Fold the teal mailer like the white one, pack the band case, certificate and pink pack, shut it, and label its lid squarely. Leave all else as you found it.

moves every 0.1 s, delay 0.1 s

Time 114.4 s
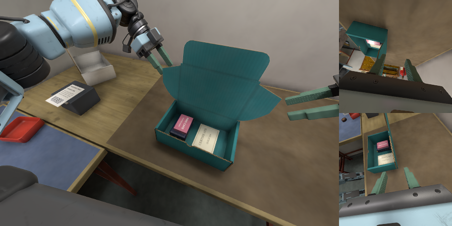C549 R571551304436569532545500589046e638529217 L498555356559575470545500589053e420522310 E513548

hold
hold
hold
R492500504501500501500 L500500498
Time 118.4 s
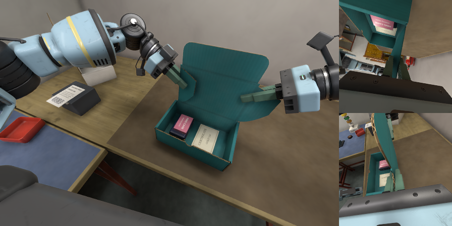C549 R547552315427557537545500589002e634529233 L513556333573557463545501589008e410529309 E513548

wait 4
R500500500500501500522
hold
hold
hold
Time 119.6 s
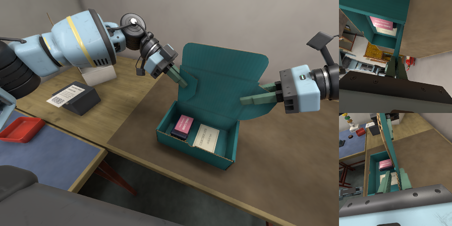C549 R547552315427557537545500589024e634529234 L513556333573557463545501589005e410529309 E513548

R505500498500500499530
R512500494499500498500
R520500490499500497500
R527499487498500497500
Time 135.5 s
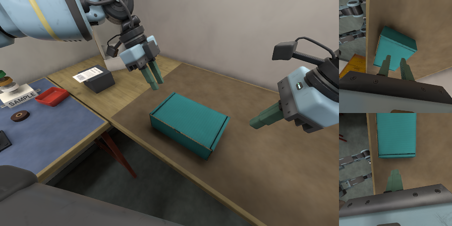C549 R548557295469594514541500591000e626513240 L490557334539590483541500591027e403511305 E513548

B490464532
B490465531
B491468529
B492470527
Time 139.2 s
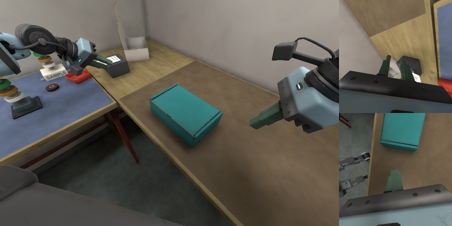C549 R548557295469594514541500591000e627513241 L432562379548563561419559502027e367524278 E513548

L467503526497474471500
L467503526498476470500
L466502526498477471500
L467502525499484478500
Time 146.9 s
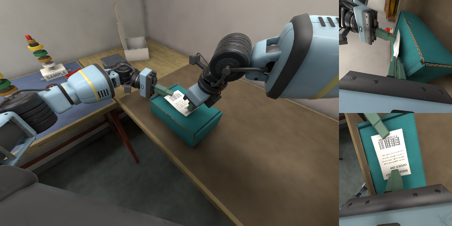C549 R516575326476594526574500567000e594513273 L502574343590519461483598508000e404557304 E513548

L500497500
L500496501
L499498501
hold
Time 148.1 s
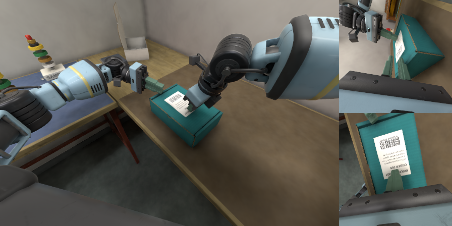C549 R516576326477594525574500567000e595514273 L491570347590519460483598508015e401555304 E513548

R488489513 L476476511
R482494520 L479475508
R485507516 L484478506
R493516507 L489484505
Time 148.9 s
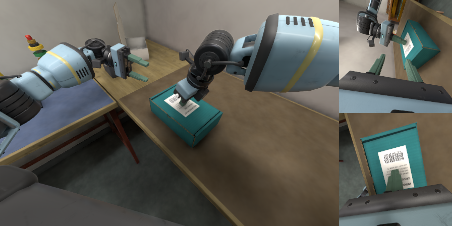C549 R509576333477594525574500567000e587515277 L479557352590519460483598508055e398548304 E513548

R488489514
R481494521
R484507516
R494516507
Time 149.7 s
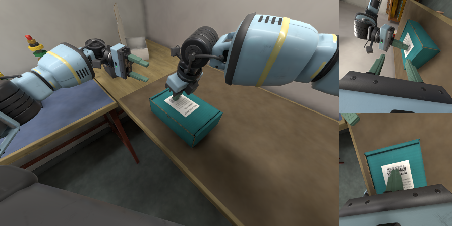C549 R503576340477594525574500567000e578518281 L479557352590519460483598508055e398548304 E513548

R508467491500500500540e509480492
R517456480500500500540 L500500499
R530465467500500500540
R540483457
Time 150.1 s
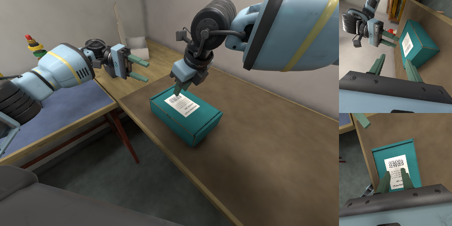C549 R508562334477594526574500567037e582510277 L479557352590519460483598508055e399548304 E513548

R544492452
R543493452
R535495460e539496468
R525497471e526496475
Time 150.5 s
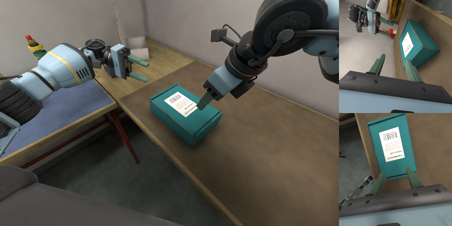C549 R526557314477594526574500567055e604506263 L479557352590519460483598508055e398548304 E513548

R513499485e514500487
R504500496e505501496
hold
hold
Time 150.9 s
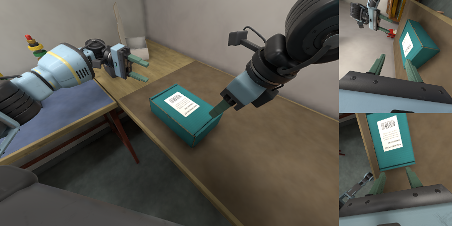C549 R531557308477594525574500567055e612505256 L479557352590519460483598507055e398548304 E513548

hold
hold
hold
hold
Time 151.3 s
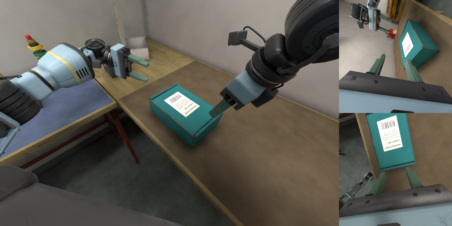C549 R531557308477594525574500567055e611505257 L479557352590519460483598508055e398548304 E513548

hold
hold
hold
hold
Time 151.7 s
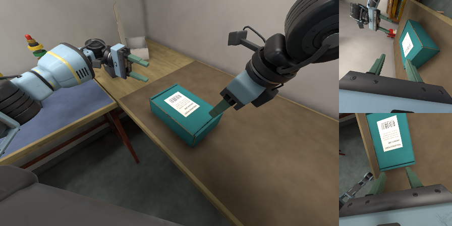C549 R531557308477594525574500567055e611505257 L479557352590519460483598508055e398548304 E513548

done
